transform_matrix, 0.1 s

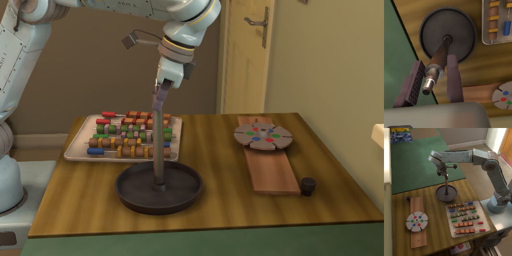R 494 -173 215, -34 3 -94, 7 100 1, 35. Base. Camera 472 -958 510, 10 90 -42, 99 -11 2
matrix: -0.937 0.070 -0.341 0.494 0.062 0.998 0.033 -0.173 0.343 0.010 -0.939 0.215; gripper: 0.035
base: 0.000 0.000 0.000

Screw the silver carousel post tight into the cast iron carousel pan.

matrix: -0.912 -0.318 -0.260 0.487 -0.307 0.948 -0.083 -0.173 0.273 0.004 -0.962 0.215
